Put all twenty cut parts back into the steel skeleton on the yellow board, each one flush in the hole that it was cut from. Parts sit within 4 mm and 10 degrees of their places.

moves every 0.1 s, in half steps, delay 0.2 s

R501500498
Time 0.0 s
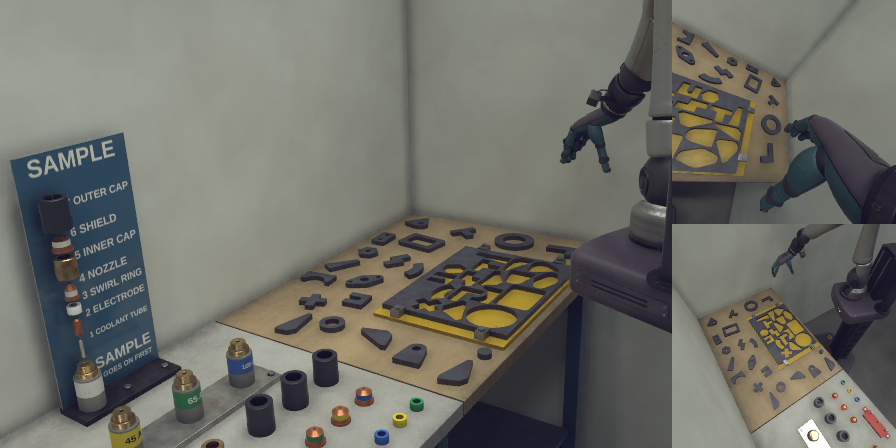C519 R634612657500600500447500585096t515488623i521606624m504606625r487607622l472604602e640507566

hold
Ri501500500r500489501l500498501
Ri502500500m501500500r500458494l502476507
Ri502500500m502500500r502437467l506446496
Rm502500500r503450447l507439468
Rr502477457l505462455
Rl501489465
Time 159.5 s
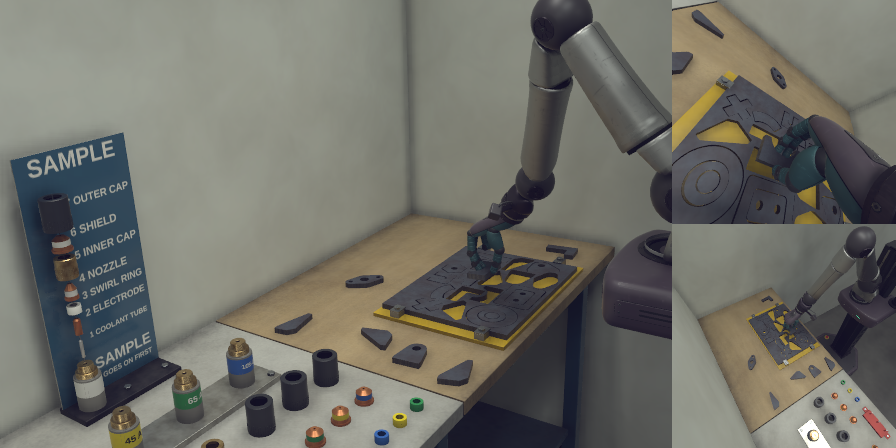C519 R571658618504600501429502570016t514529624i524559625m506560626r490543556l478542551e592525567

hold
hold
hold
hold
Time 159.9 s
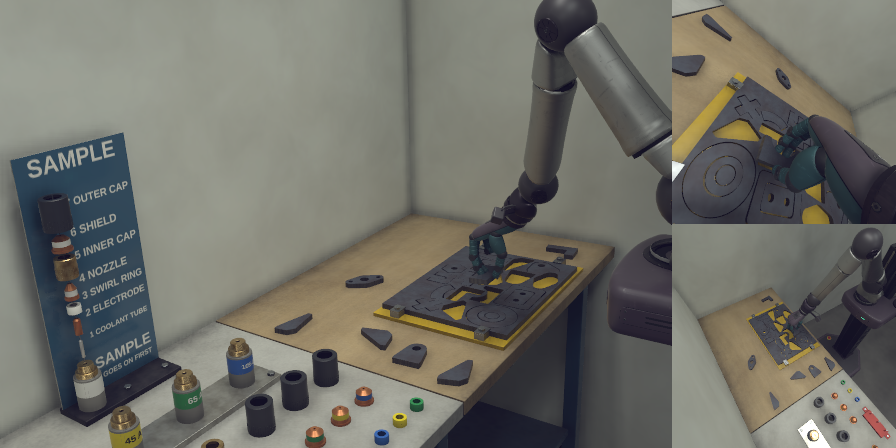C519 R571658614504600501429502570016t514529624i524559625m506560626r490543556l478542551e592525561

hold
hold
hold
R507506515
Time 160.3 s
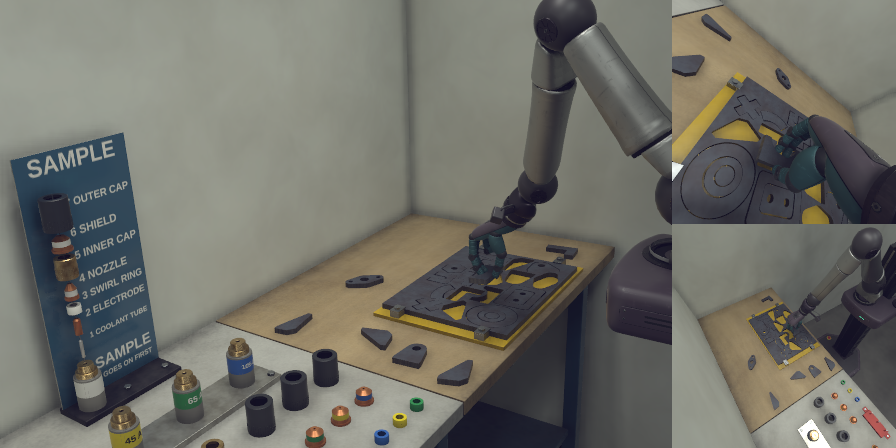C519 R571658615504600501429502570016t514529624i524559625m506560626r490543556l478542551e592525561

R512516530
R513536539
R511552534500502500500
R509558523
R506552511
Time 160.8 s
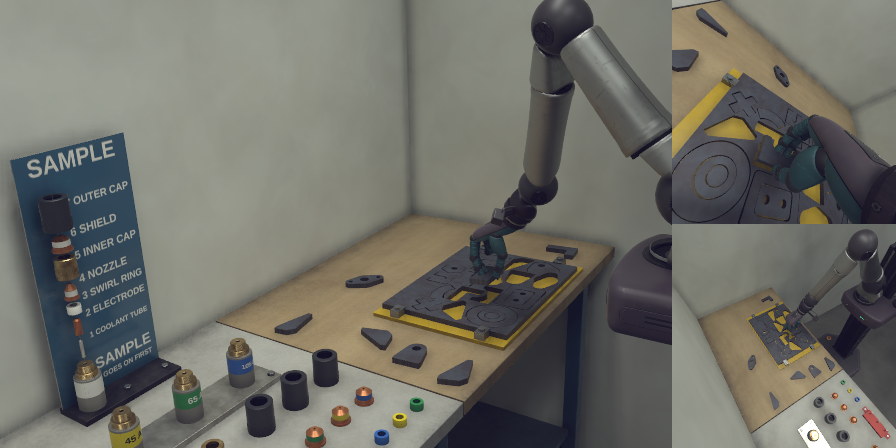C519 R572660618504600501429502571016t514529624i524559625m506560626r490543556l478542551e591528565

R505532504
hold
hold
hold
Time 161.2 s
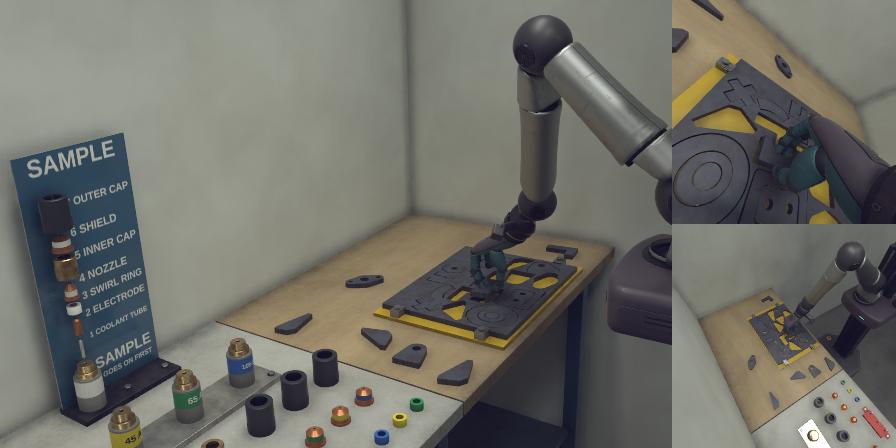C519 R573670621504600501430502571016t514529624i524559625m506560626r490543556l478542551e585536571

R500504500502500501500
R500510500504500501500
R500512500
R500510500
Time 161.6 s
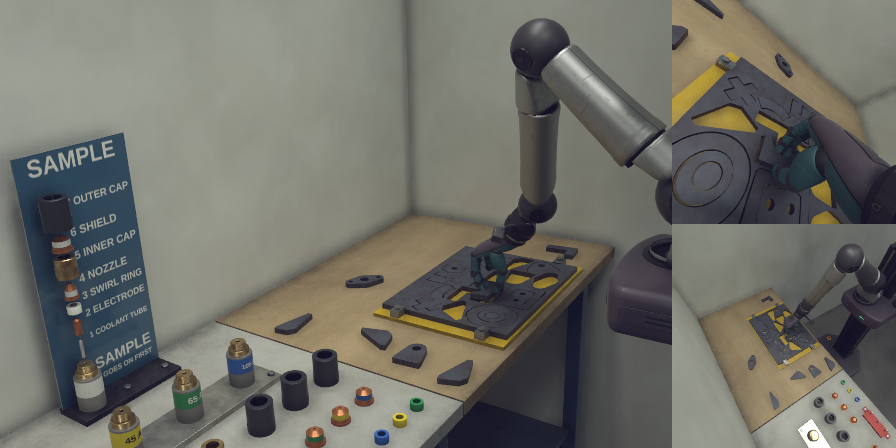C519 R573670621504600501430502571016t514529624i524559625m506560626r490543556l478542551e584537571

hold
hold
Rt503526490
hold
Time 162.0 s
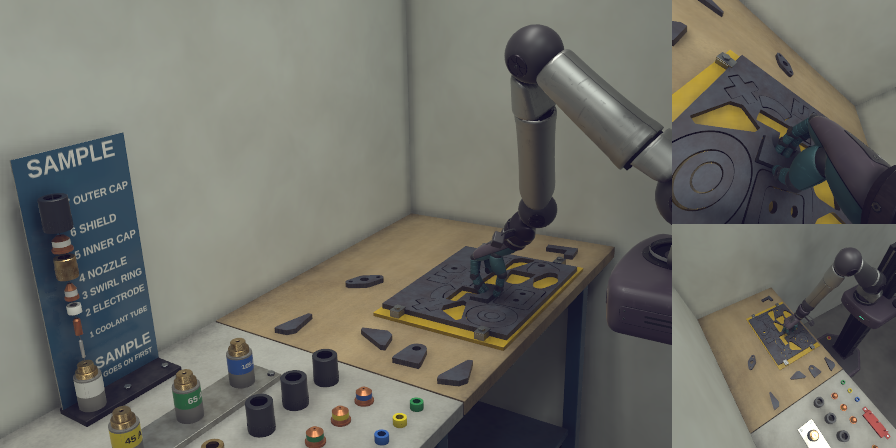C519 R573672622504600503430501571016t514528624i524559625m506560626r490543556l478542551e582539571

hold
Rt502514496i499494498m500493497
Rt500500501i500499500m500499500
Rt500498500i500502500m500502500
R502496501t500497500i500505500m499505500
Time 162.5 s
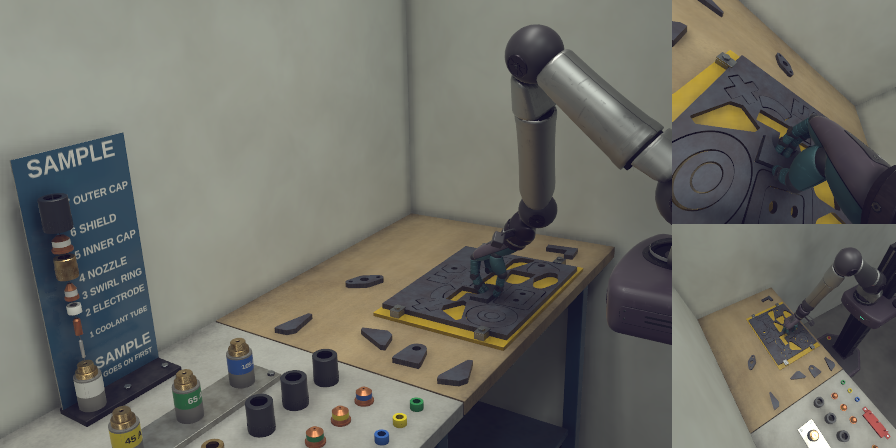C519 R573672622504600503430501571017t514528624i524559625m507560626r490543556l478542551e582539571

R507482505t500491499i501513500m500513500r500499502l500499501
R514468514500502500500t501485500i500524500m500519500r501497503l500500503
R537464538499512502500t501489500i500517500r500498506l500499503
R560470566499524502500r500499504l501498506e543484527
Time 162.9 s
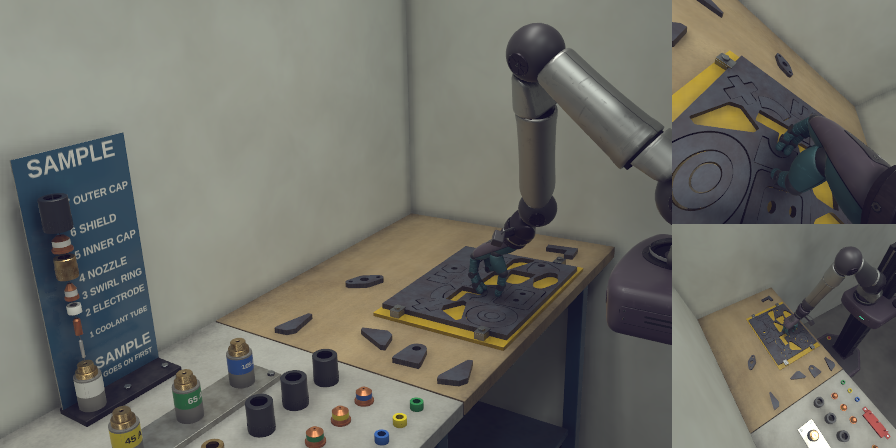C519 R573672622504600503430501571027t514523624i524564625m506566626r490543556l478542551e583539571

R579482590499538502500i500501500
R589492603499548502500r500500502l500500503
R592498606501554503500r500500502l500500502
R594498607501556503500r500500502
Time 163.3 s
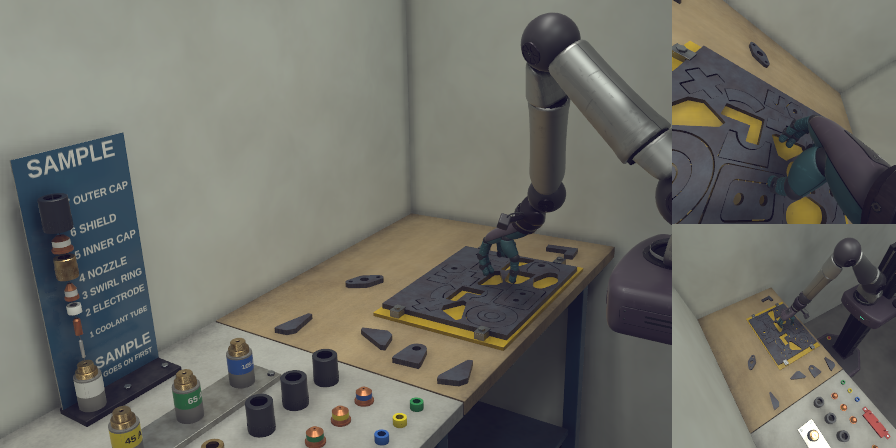C519 R582666633503600502441500581054t515512624i524581625m506581626r490540562l478539558e590535575

R593498604501556503500r500500502
R593498604502556501500r500500502
R593498604502556501500r500500502
R593498604502556501500
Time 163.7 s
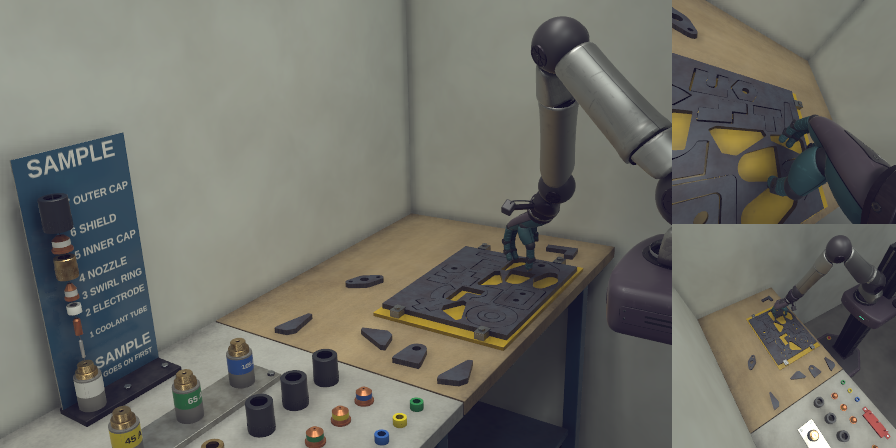C519 R598666651502600501470500595054t515512624i524581625m506581626r490540564l478539559e596537583

R593498604501556503500
R593498604502556501500
R593498604502556501500
R591500603504556501500
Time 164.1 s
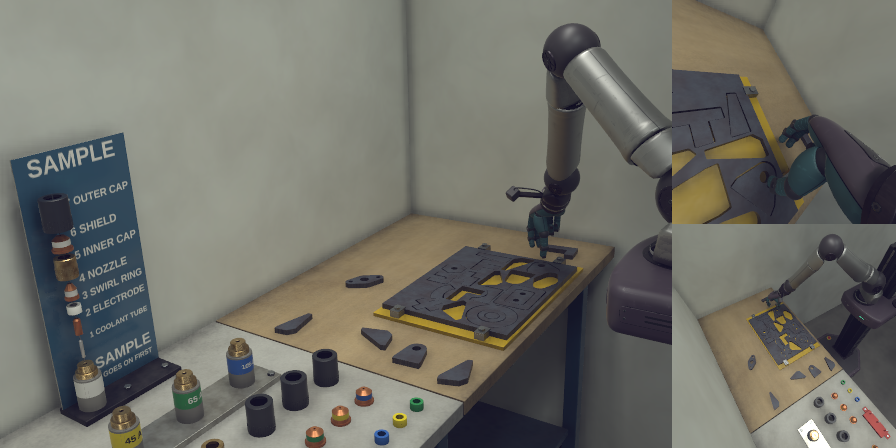C519 R614666669501600500503499600054t515512624i524581625m506581626r490540566l478539559e604541592

R585508597504554501500
R577518585504550501500e521564546
R553528559502542501500
R530534533503530499500
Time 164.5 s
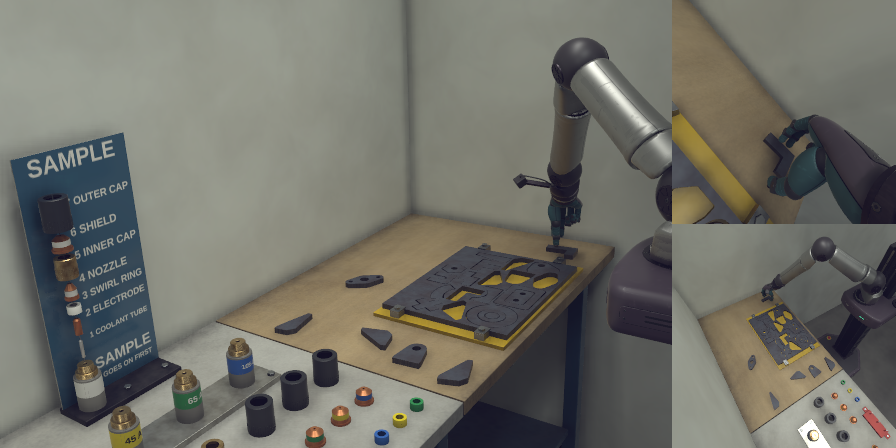C519 R628667685501600501531499595054t515512624i524581625m506581626r490540566l478539559e611549600

R513526511503518499500
hold
hold
hold
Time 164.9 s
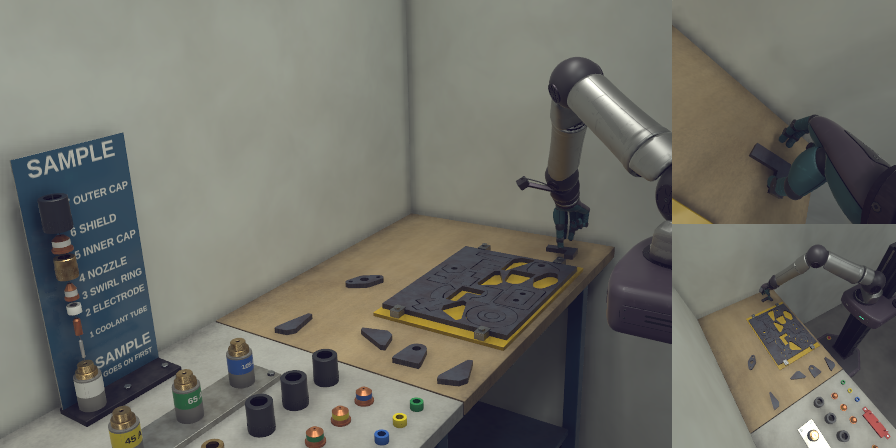C519 R634673693501600502551498586054t515512624i524581625m506581626r490540566l478539559e611558605

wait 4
R499498497
hold
hold
R499518497t500512500i500488500m500487499
R500534496
R500532496498500499500t500512500i500488500m500487500
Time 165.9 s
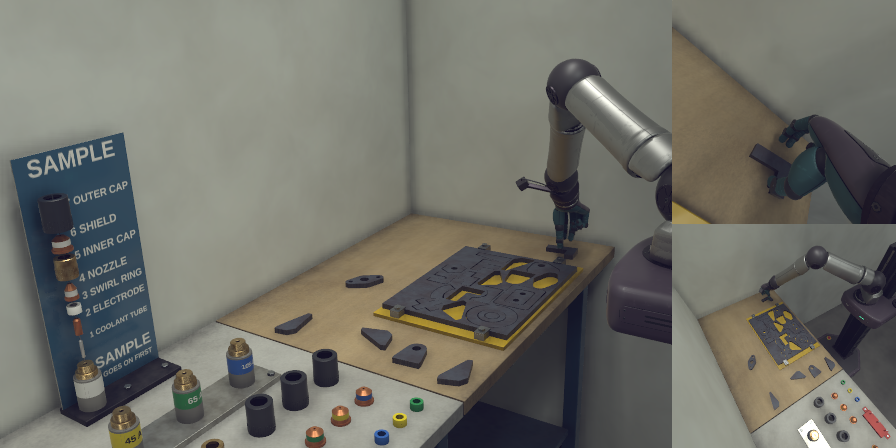C519 R634673693501600502551497586054t515512624i524581625m506581626r490540566l478539559e610559605

R501512498t500510500i500488500m500488500
R501498498t500510500i500488500m500489500
Rt500510500i500494500m500497500
Rt500505498i499497498m500497498
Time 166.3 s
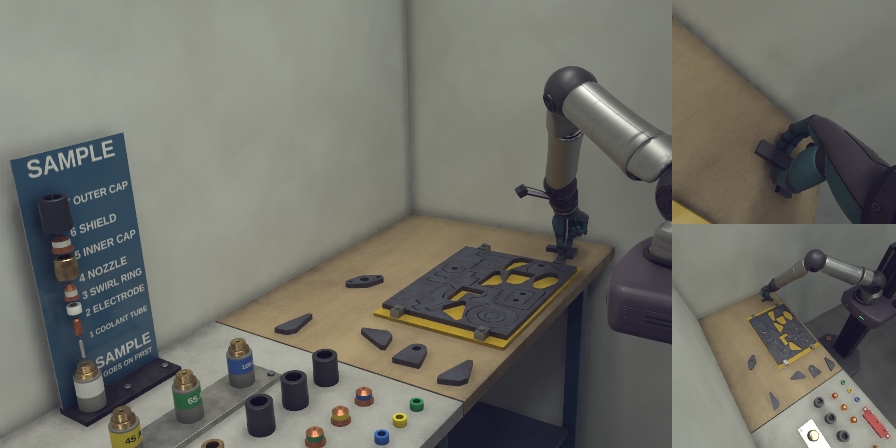C519 R634677693501600502551498586025t515526624i524566626m506565626r490540566l478539559e609562606

Rt502518493i498491496m499491495r500500498l501500498
Rt503528488i497485494m499484492r500500497
R501494498t504532486i497484494m499484492l501500497
R501476498t504532486i497483494m499484492r500500497
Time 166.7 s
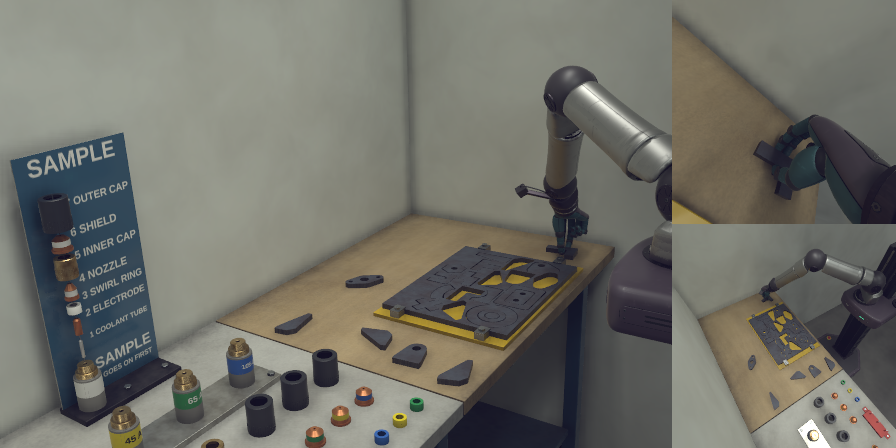C519 R634677693501600501551498586018t515529624i524562625m507562625r490540565l478539559e609562606

R496456494502498501500t504533486i497482494m498483492r500500497l501500498
R475440476500488500500l500500498
R449436455500474500500i498482493r500500497l500500498
R418452428498458499500
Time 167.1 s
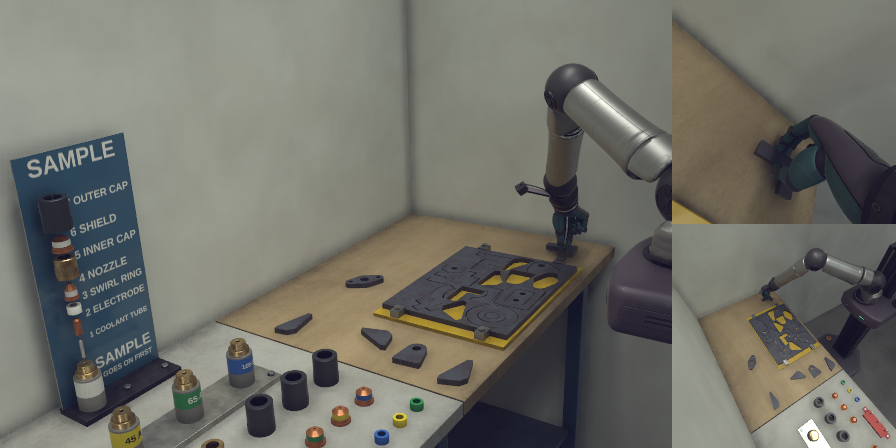C519 R634674693501600502551498586016t515530624i523561625m506561625r490540562l479540556e609560606

R397472411498446499500t503531487i498483493m500485493r500501497l500501498
R385490398496440499500
R381496397498438499500t503530488i497485494r500501498l500501498
R382496395498438499500t503529488m501486493r500501499
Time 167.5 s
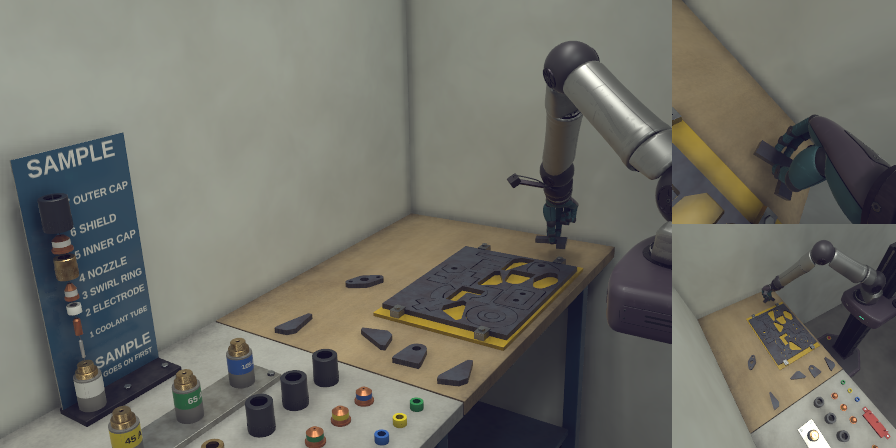C519 R623666683501600502532498595016t515530624i524561625m505561625r490540559l479540553e605549598

R382496395498436499500r500501499l500501499e458468448
R382498395496436499500m500486494e462472449
R380498394496436499500e465476450
R379498396496438499500t503528489i497486495r499501499e471478453
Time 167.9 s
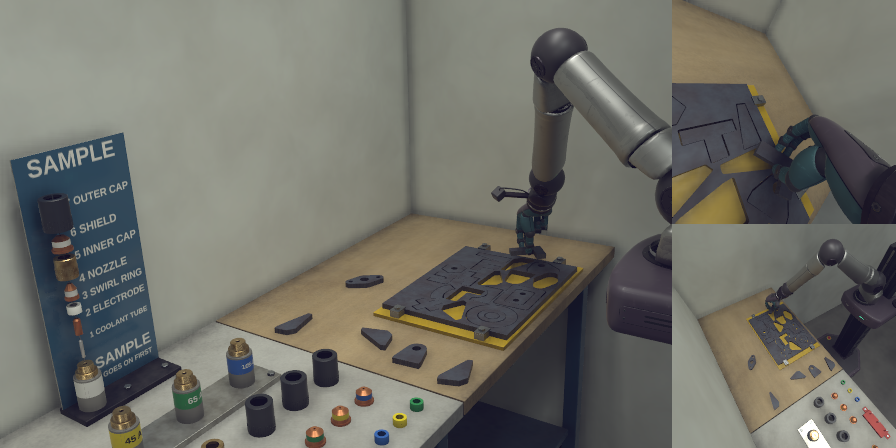C519 R602666666502600501496499600016t515530624i524560625m507561625r490541557l478541551e597542588

R380498394498438499500e474480456
R381498397498438499500e477482459
R383498397498438499500e480486462
R393500405498440499500e485490471
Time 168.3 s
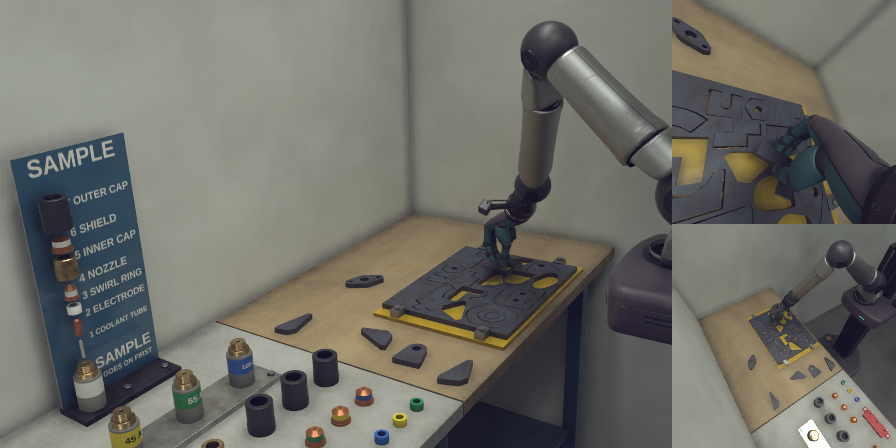C519 R581666648503600501460501592016t514530624i523561626m506561625r490542556l478542551e590538580

R407504418499444497500e489496483
R435516441501454498500e492508499
R460524463500464500500e491518512
R483520483
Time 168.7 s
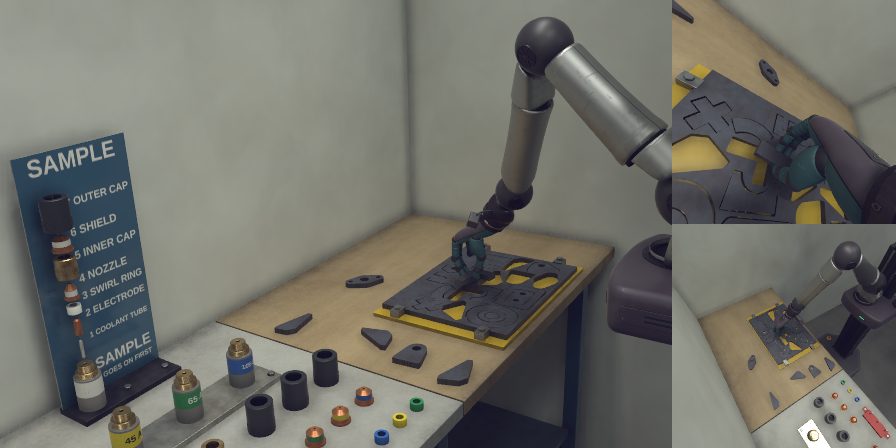C519 R562666632504600501430502572016t514530624i523561626m506561625r490542556l478542551e587536574

hold
hold
hold
R503498499500500500500
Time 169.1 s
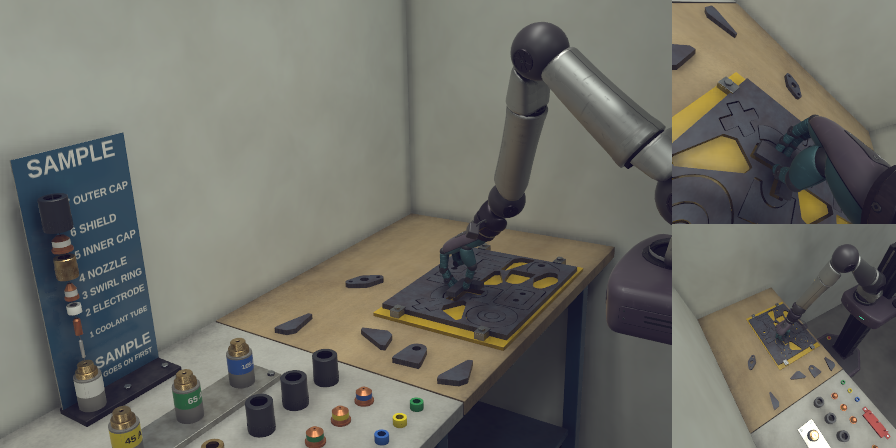C519 R557670628504600502420502560016t514530624i523561626m506561625r490542556l478542551e585539575

hold
R503502499
R502508501501500498500
R502512501
R502512501
R503508499
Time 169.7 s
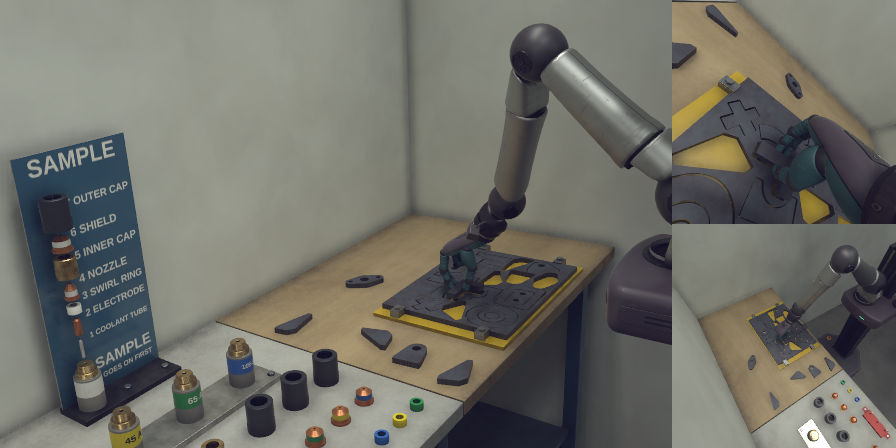C519 R557671628504600502420502560016t514530624i523561626m506561625r490542556l478542551e585539575

hold
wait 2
R503498497
R504496495
R504498495
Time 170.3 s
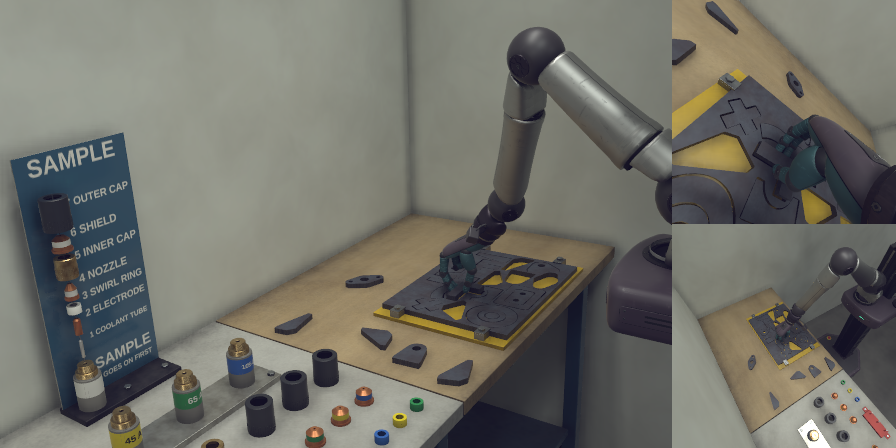C519 R557672628504600502420502560016t514530624i523561625m506561625r490542556l478542551e584541575

R503502497
hold
hold
hold
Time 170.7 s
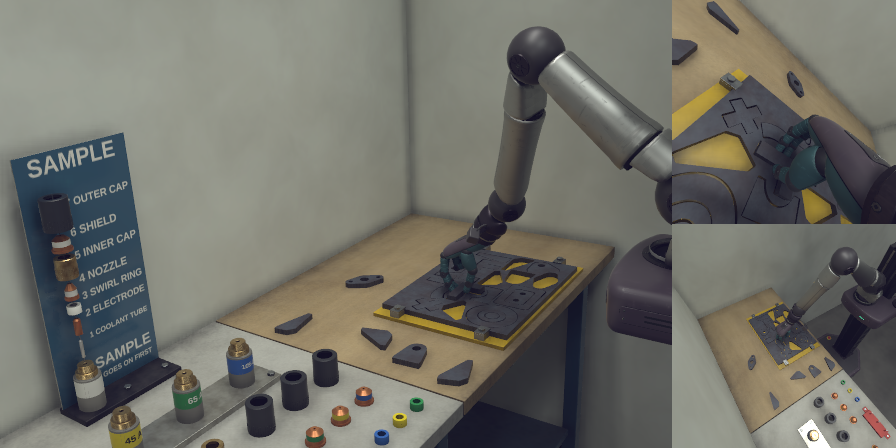C519 R557672627505600502420502560016t514530624i523561626m506561625r490542556l478542551e584540575

R502498501
R502496501500500500500
R502498501
R502502501
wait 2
Rt503527490m500487494r500501500
hold
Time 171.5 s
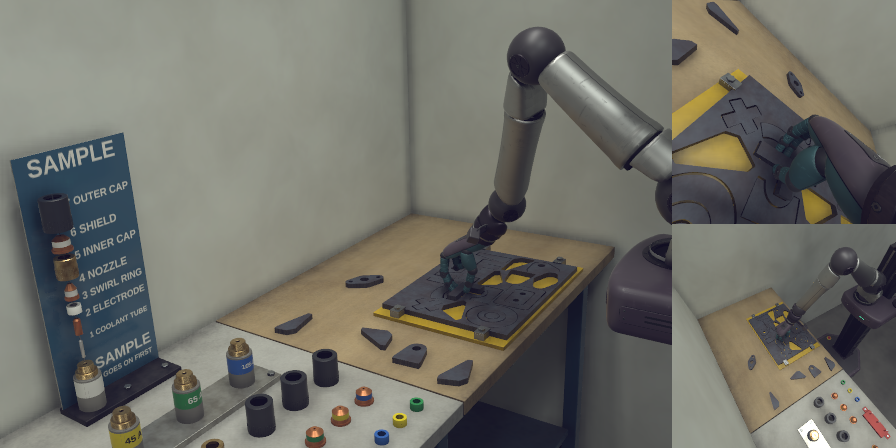C519 R557672628504600502420502560016t514530624i523561625m506561625r490542556l478542551e584540575

hold
R503498499i498487495
R501496498501502498500
R501498498
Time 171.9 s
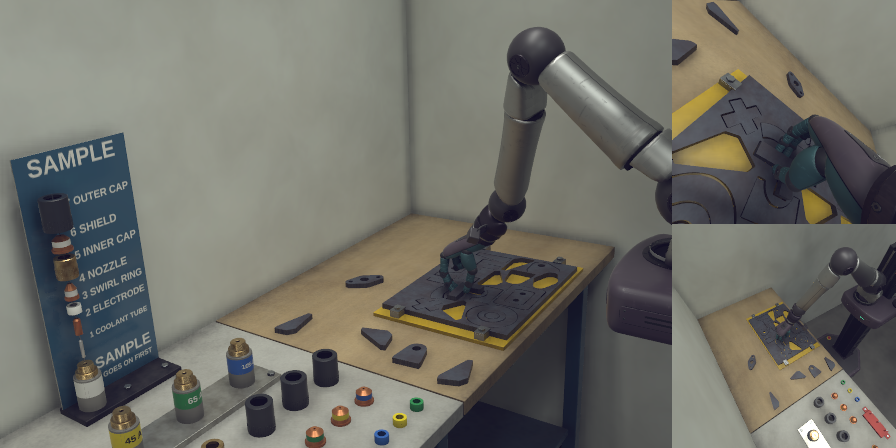C519 R557672628504600502420502560016t514529624i523560625m507561625r490543556l478542551e584541575

R501500498
R503502499
hold
hold
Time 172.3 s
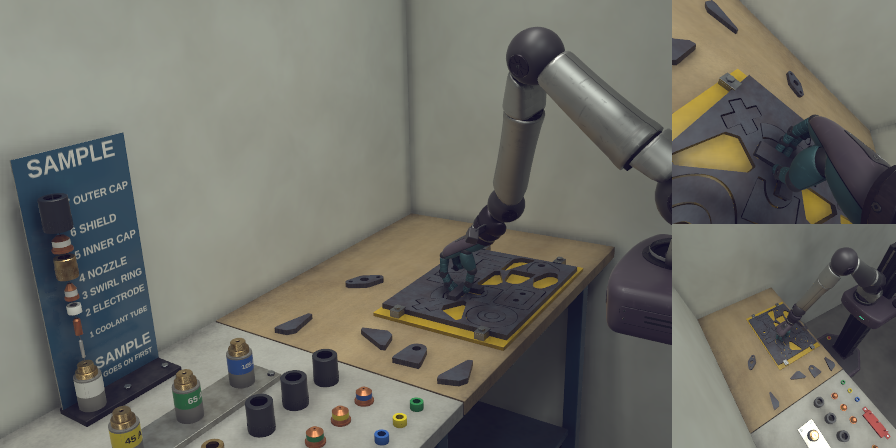C519 R557672628505600502420502560016t514529624i523560625m507561625r490543556l478542551e583540575

Rt503521493i499490497m499490496
R503500499t501507498i500497499m500496499
Rt500499500i500501500m500501500
R503496499t500497500i499503500m500503500
R503476499500500500500t500496500i500506500m500505500
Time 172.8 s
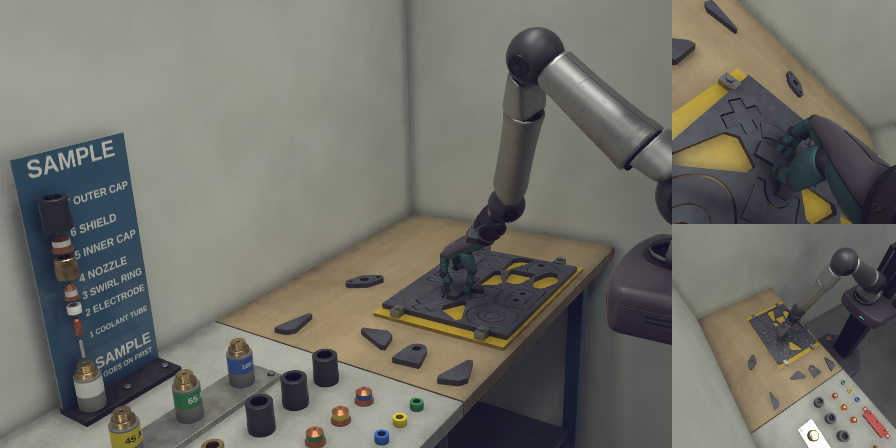C519 R557672628505600502420502560017t514529624i524560625m507561626r490543556l478542551e583541575

R502458501t500486500i500518500m500517500r500498503l501498502
R502458501i500517500m500517500r500499503l501497503
Ri500512500m499512499r500498506l500498505
Rr500500504
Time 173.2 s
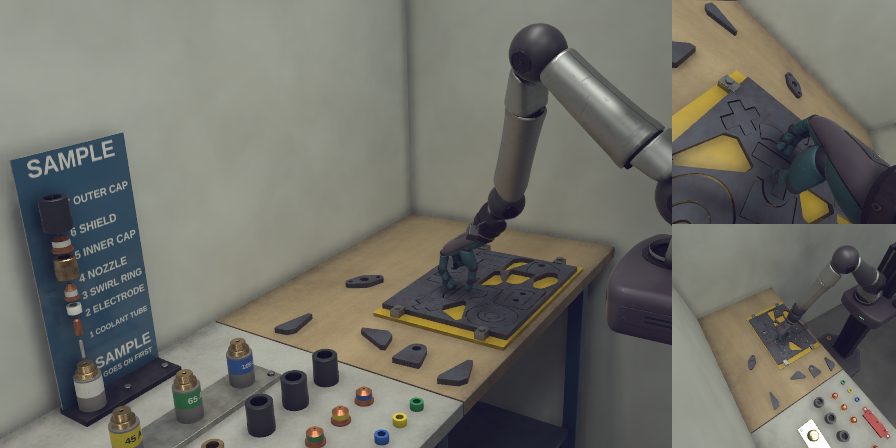C519 R557669628505600502420502560031t514523624i523568625m507568626r490543557l478541552e585538574

Rt501499500r500500502l500500502
Rr500500502l501500502
Rr500500502
Rl501500502
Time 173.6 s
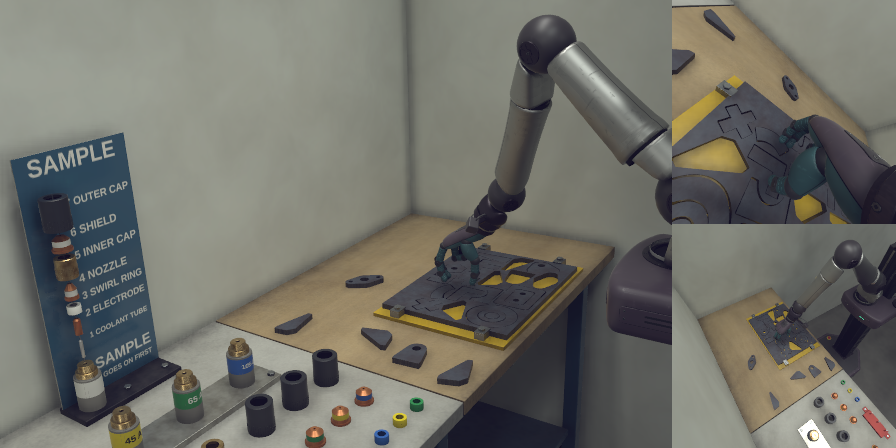C519 R557666628505600502420502560052t515514624i523580625m506580625r490541562l478539556e588536574

Rr500500502l500500502
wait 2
R513500483500502500500t500488500i500512500m500512500r500499501
R524498464499506502500
R539498431499510502500
R549498405499512502500m500503500
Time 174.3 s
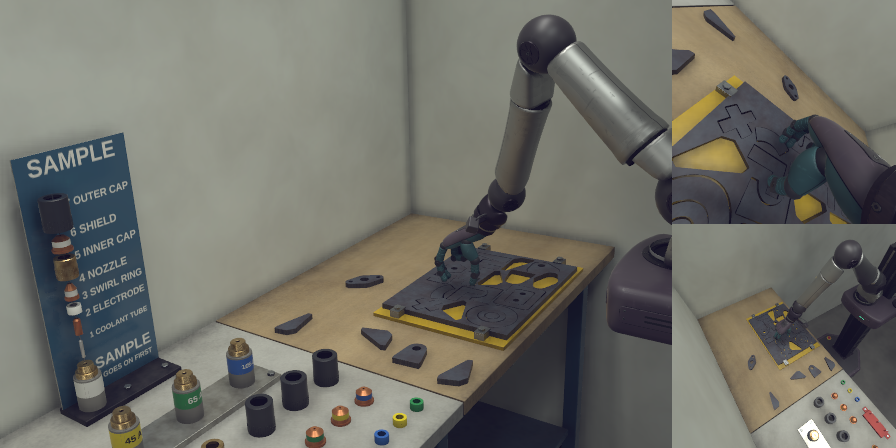C519 R557666627505600502420502561057t515511625i523583626m506583625r490541565l478539559e588535573

R552500381499514502500
R550500365499514502500e455490404
R537498353499514502500
R524500347499514502500
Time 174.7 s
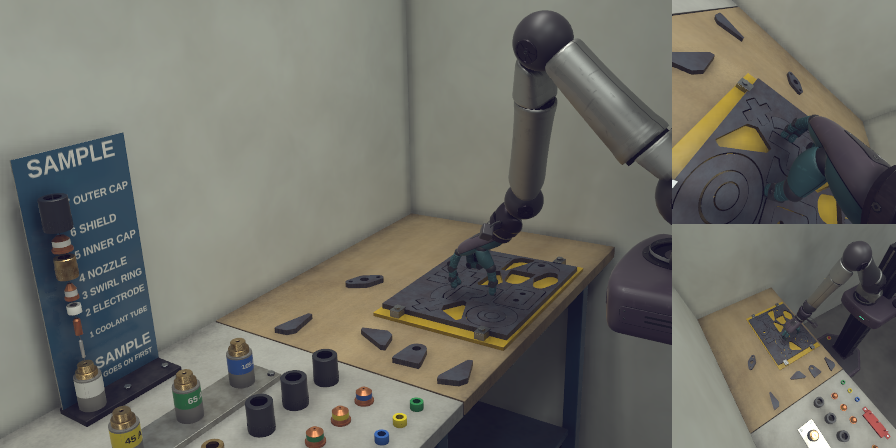C519 R564666613503600502424502565075t515502624i523592625m506592625r490540566l478539559e583533564

R505500346499514502500
R487500349501514503500
R464500353501514503500
R447500360501516503500
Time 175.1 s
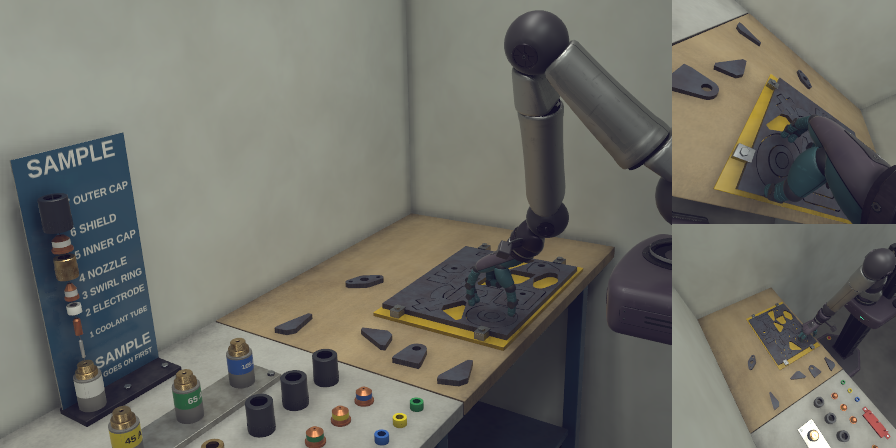C519 R568666588502600501430501572076t515502624i523592625m506592625r490540566l478539559e576532544

R429500366499516502500e525508311
R417500374499516502500e540520310
R414508388499514504500e540538323
R420518407499512504500e534556344
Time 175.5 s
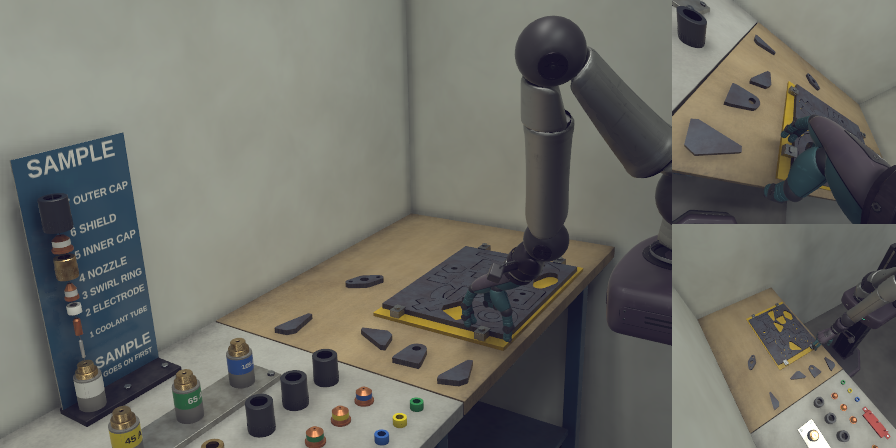C519 R562666567501600502436499577076t515501624i523592625m506592625r490540566l478539559e575532515

R443530437499510502500e515562388
R466534466499508502500e498556433
R486526486
R497514497
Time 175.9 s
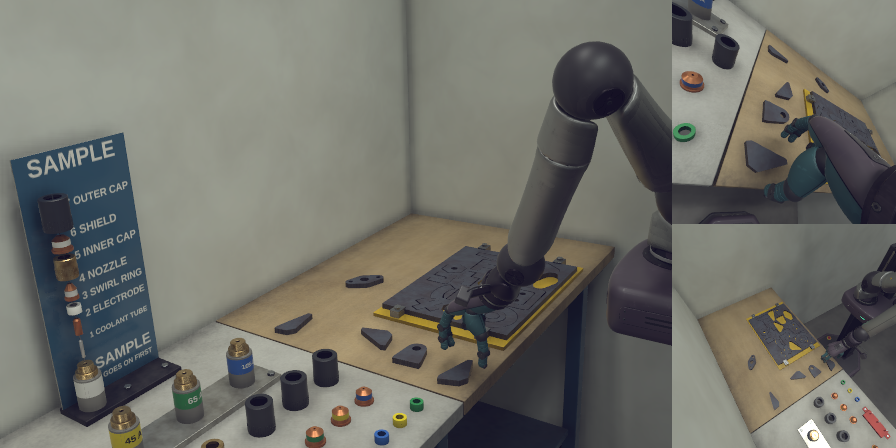C519 R547668548500600501443499582076t515501624i523592625m506592625r490540566l478539559e581540488

hold
hold
hold
hold
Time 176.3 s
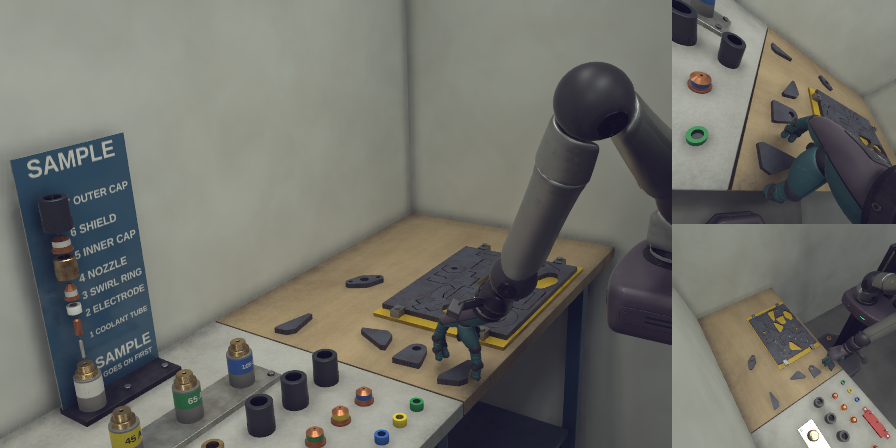C519 R544672545499600501445498583076t515501624i523592625m506592625r490540566l478539559e579544484

hold
R503500503
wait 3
R501486503t500494500i500506500m500506500
R500476504500498500500t500487499i500514499m500514500
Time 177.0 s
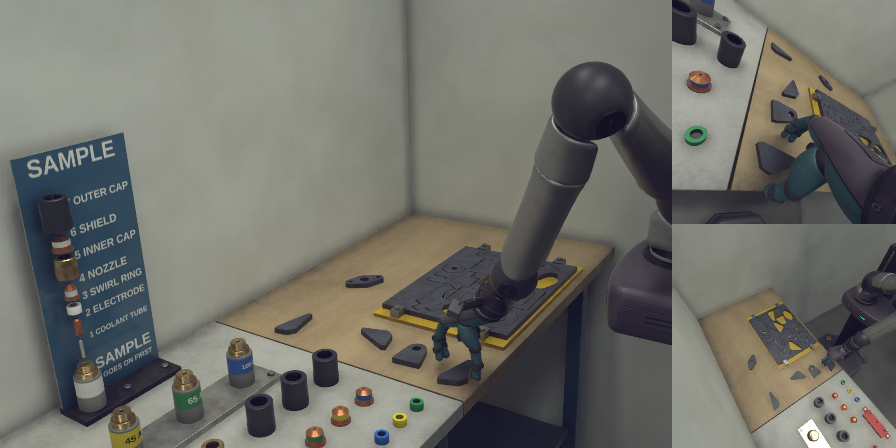C519 R544673546499600501445499583076t515501624i523592625m506592625r490540566l478539559e579544485

R495468509500486500500
R492470514500472500500
R486476520500454500500
R483482523500442500500
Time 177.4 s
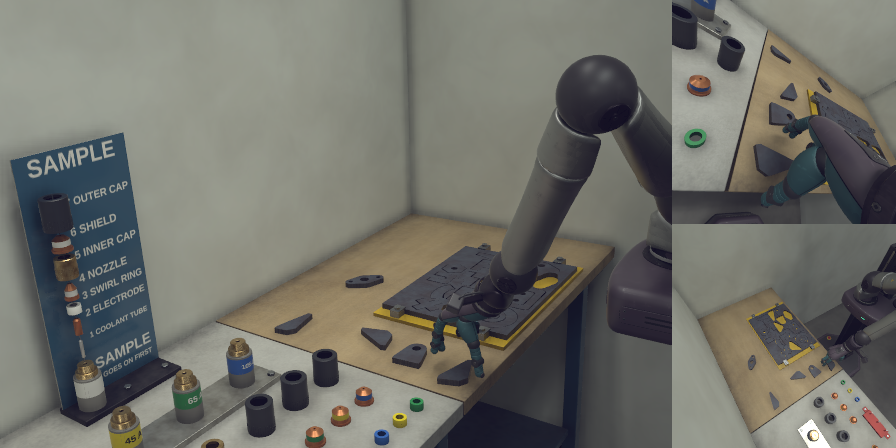C519 R544670546499600501443498582096t515490624i524605625m506604625r490540566l478539559e580542486

R478488524499434502500
R478492524497432501500
R479496526497430501500
R479496526497430501500
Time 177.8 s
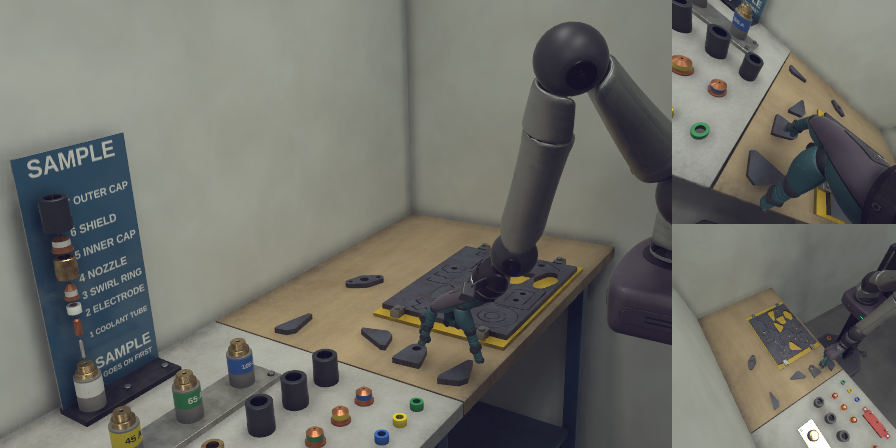C519 R541667549499600502424499565096t515488623i523606624m506606625r490540566l478539559e577533507

R479498526499430502500
R479498526499430502500
R479498526500430500500
R479498528498432499500e520506610
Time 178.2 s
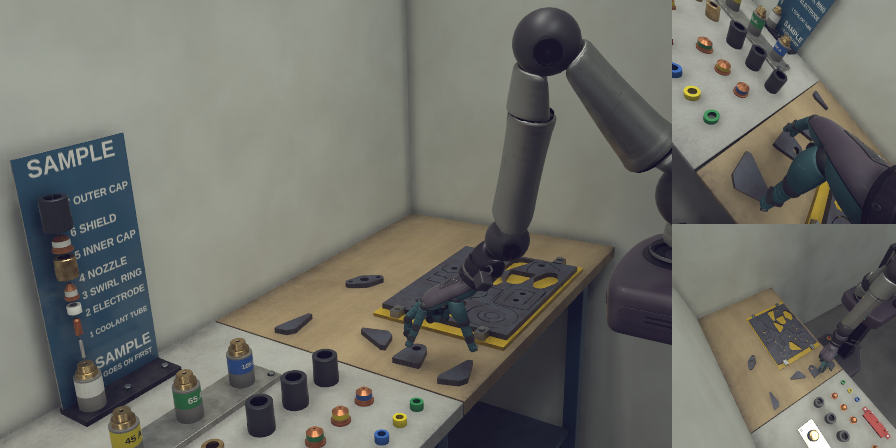C519 R537666554499600501403499525096t515488623i523606624m506606625r490540566l478539559e576530531

R480498529498432499500e520512600
R480500529499432502500e513518584
R480500529499430502500e503524565
R480502529500430500500
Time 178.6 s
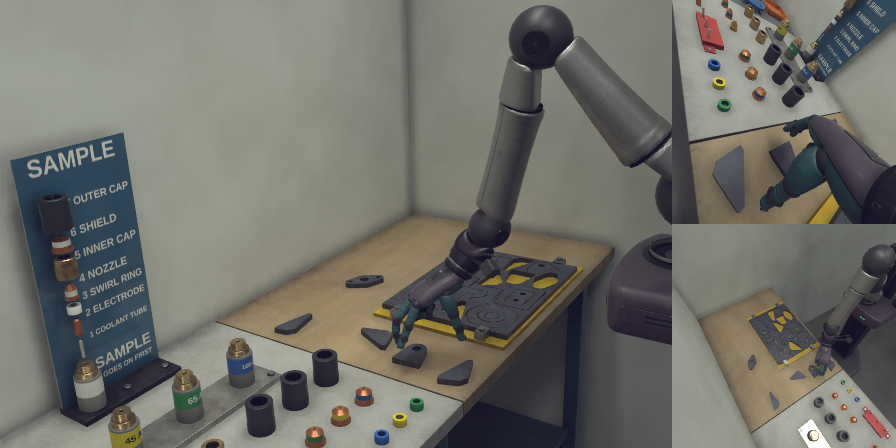C519 R533666558499600500401499485096t515488623i523606624m506606625r490540566l478539559e579530550

R481506527500430500500
R484510526501430498500
R484516524501432498500
R488520521501436498500
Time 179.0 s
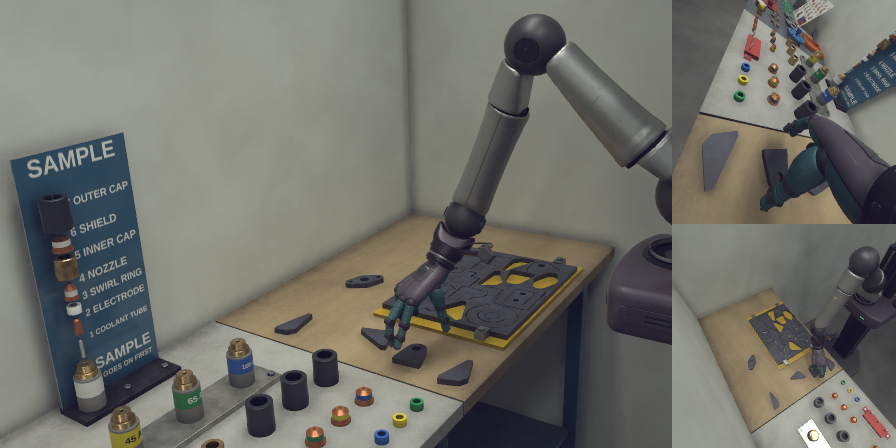C519 R529666563498600499415498447096t515488623i523606624m506606625r490540566l478539559e578535559

R492526516500448500500
R496528509500462500500
R500520504500478500500
hold
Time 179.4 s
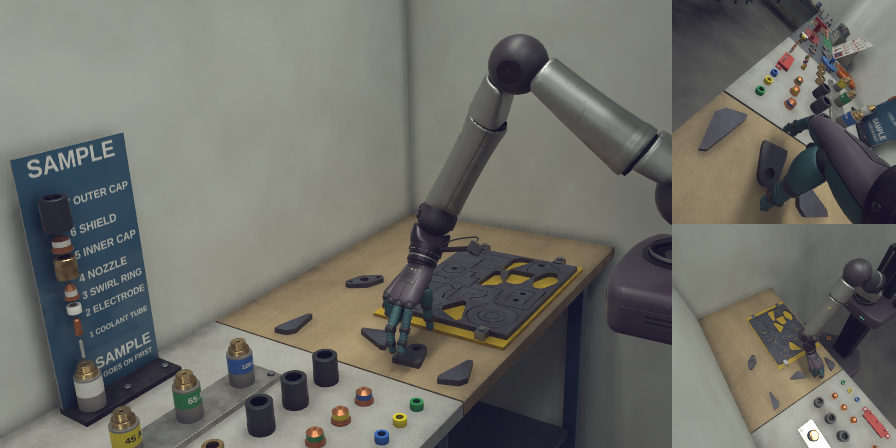C519 R526670567500600499441499419096t515488623i523606624m506606625r490540566l478539559e572543561

R502502501
hold
hold
hold
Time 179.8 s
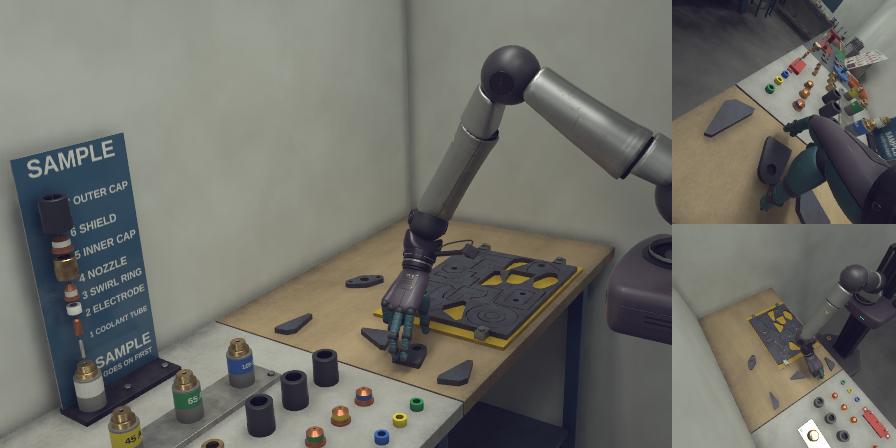C519 R526672567500600499449499414096t515488623i523606624m506606625r490540566l478539559e570546562

R503518499t500504501i500495501m500494500
R503536499499500502500t500511501i500488501m500488500
Rt500515501i500487501m500488500
Rt500512500i500489500m500488500
R502500501t500511500i500489500m500488500
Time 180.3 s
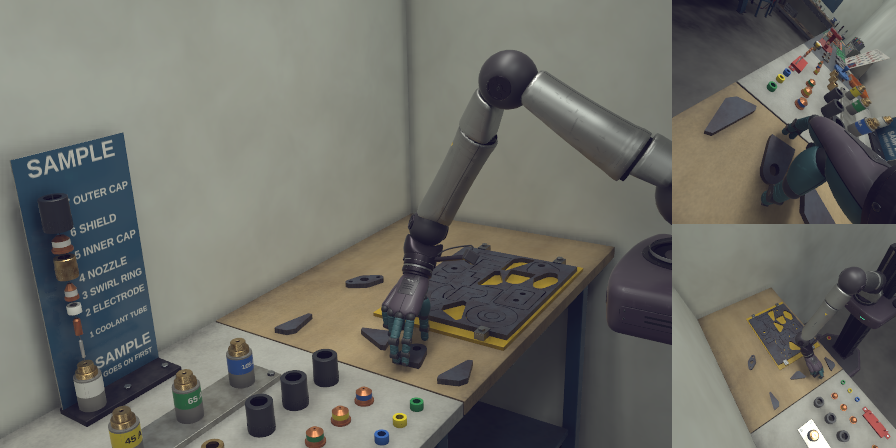C519 R526676567500600499449499414086t515496625i523596626m506597625r490540566l478539559e569548563

Rt500501500i500501500m500499500
Rt500511500i500497500m500497500r500500499l501500499
Rt501526498i499491500m500491499r500500497l501500497
Rt502538494i499482499m500483497
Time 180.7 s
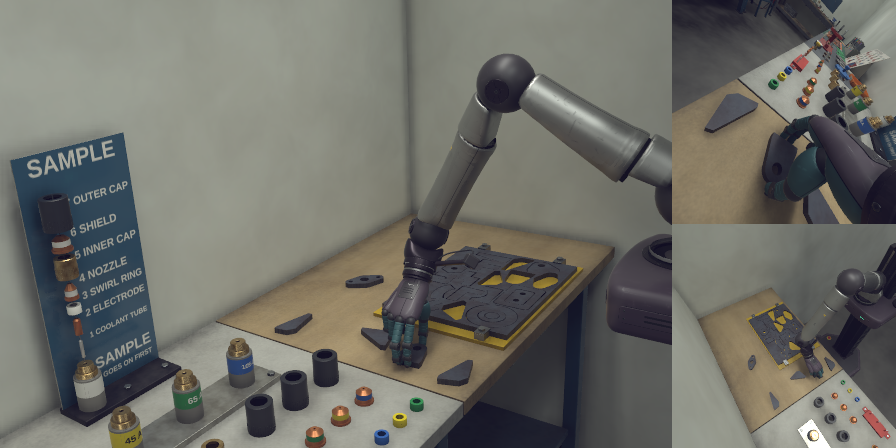C519 R525677567499600499449499414071t515504624i523589626m506589625r490540566l478539559e569550564

R502494501m500482497r500500497l501500497
R502478501t503536493i499480498m500480496r500500497l501501497
R505458504500502500500
R513444511500514500500t503537493r500500497l500500498
